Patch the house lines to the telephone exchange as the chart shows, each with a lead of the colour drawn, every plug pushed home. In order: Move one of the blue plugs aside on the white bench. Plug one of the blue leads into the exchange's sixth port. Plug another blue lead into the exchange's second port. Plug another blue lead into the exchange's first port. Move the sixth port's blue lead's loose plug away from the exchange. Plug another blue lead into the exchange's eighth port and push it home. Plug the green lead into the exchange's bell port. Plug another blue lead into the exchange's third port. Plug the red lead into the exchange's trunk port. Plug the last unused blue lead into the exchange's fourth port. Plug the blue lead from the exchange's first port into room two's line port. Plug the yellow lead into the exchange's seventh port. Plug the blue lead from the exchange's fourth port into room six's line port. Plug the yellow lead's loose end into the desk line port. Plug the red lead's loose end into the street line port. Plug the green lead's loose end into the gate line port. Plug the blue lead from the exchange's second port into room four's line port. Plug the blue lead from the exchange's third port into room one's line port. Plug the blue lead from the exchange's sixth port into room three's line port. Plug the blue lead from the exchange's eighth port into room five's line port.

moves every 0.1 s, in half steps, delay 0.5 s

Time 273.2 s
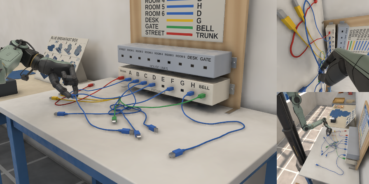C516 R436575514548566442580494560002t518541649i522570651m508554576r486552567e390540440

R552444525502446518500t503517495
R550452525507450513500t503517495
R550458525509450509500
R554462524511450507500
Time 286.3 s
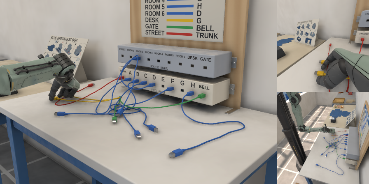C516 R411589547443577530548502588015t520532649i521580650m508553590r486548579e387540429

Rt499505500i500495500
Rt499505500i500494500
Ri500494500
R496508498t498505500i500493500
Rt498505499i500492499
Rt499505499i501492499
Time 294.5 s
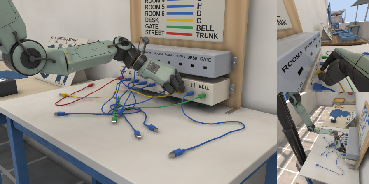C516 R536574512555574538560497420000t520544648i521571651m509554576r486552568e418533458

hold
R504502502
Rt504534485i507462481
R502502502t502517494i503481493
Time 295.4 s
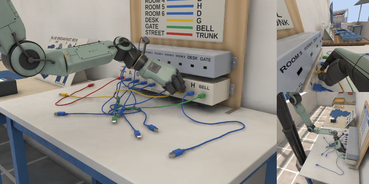C516 R536574512553574540563497422000t520544648i522571651m509554576r486552568e417533456

R492490495t500496500i499505499m500500501r500499501
R487474489t500490501i499508499m500500505r500498506
R480462484498500502500m500499505
R474458481496500504500t500495501i499503500m499499509r500499507
R465464484487496509500m499500505r500499506
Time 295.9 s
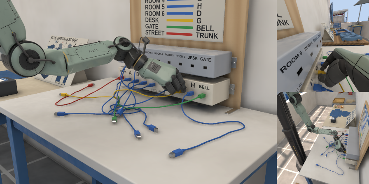C516 R536573512554574540563497422003t519541647i521573651m509554576r486552568e417533456

R457478490474494515500i500499500m499501505r500499505
R446492494461490524500m500500503r500499503
R434506497450486533500m500500503
R424514498444484540500m500500502r500500501
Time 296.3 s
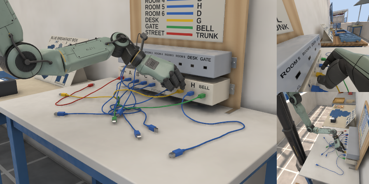C516 R533567509553575540563497422015t519533648i520581650m509553581r486550573e414535453

R416518497443484542500m500500502
R410520495445482545500
R404522492447482549500
R408524493453486545500
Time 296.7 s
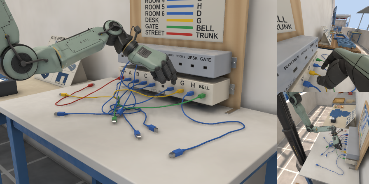C516 R521564506540589524568489428015t519532649i520581650m508552587r487548579e413535455

R420526494462488540500
R442530496471492529500
R466536497482496518500
R484528496493498509500
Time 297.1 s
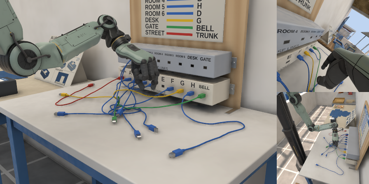C516 R501568503510599487581484444015t519532649i520581650m508552589r487549580e413533461

R496512500
R500502500500500502500
hold
hold
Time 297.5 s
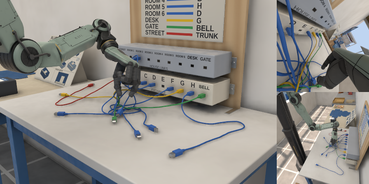C516 R486573500490592463588491453015t519532649i520581650m508552589r487549580e412533464

R498506498
R497514494502500500500
R497520492
R497522490
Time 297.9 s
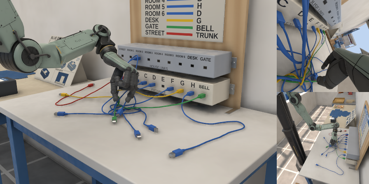C516 R484577500486590459589493454015t519532649i520581650m508552589r487549580e412532464

R497524490502498500500
R497522492
R495522491
R497522490
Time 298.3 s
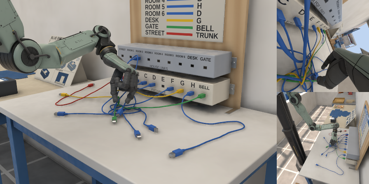C516 R483579499486590460589494454015t519532649i520581650m508552589r487549580e412533464

R499514492
R498504498
hold
R500500500
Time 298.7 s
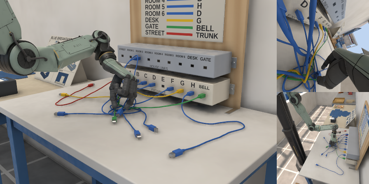C516 R483584497486591461589495455015t519532649i520581650m508552589r487549580e410534461

hold
Rt500503500i500497500
Rt500505500i500496500
Ri500496500
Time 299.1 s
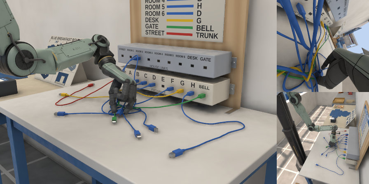C516 R482587496486591461589495455015t519532649i520581650m508552589r487549580e410534460

Rt500504500i501495500
Rt500504500i501495500
Rt500504500i501495500
Rt500504500i500495500
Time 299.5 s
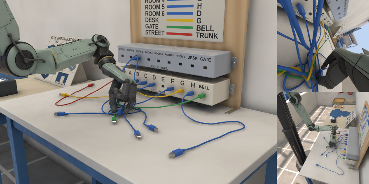C516 R482587496486591461589495455014t519533649i520580650m508552589r487549580e410534460

Rt500500499i499500500
Rt501507498i501493498m500500499r500500499
Rt501513496i502487496m500500496r500500496
Rt502517496i503484495
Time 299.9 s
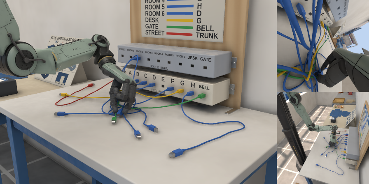C516 R482587496486591461589495455005t519539649i521573650m508552589r487549580e410534460

Rm500500496r500500496
Rm500500496r500500497
Rt502515495m500500496r500500497
Ri502484494m500500496r500501497
